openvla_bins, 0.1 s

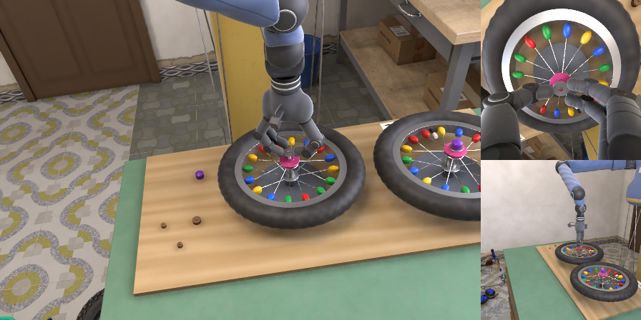R 114 -19 984, 12 73 67, -89 -23 40, 19, tips 0 -23 159, 15 19 160, -15 18 160. Camera 789, -11 -73 -67

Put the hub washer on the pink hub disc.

128 129 129 128 128 128 7 128 128 128 128 128 128 128 128 128
